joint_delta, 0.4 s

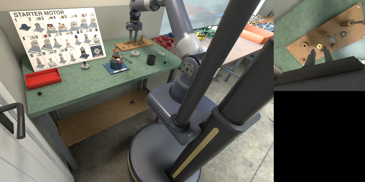R joints 3 58 47 0 74 7, 670 -35 908, 0 0 -100, -18 -98 0, 29. Torso joints 481. Base. Camera -227 519 1353, 59 -43 -69, -51 -85 9

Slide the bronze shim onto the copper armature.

R499500502500497501500 B500500500
